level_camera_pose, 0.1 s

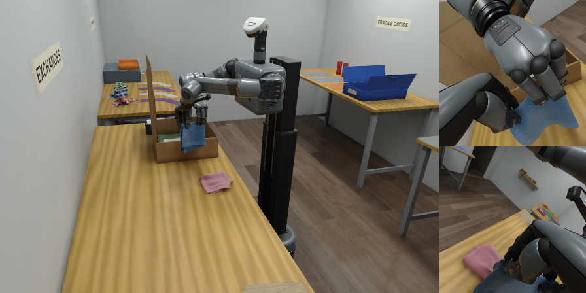R -78 573 1573, 8 99 -12, 50 -14 -85, 3, tips 15 30 123, 24 48 124, 6 52 125, -13 49 121. L -157 573 1529, 1 100 1, 52 0 -86, 4, tips 16 -36 124, 24 -56 125, 6 -56 125, -13 -49 121. Base. Camera 860, 1 41 91, 100 -1 0
R480643643508599488550486415003t500500500i500500500m500500500r500500500 L461643632501600501552500414004t500500500i500500500m500500500r500500500 B500500500

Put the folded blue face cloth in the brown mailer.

R481643644508599488550485415000t506535484i499480489m500489494r500495498 L461643633501600500552500414000t506464483i498523489m500512494r500501500 B467502442
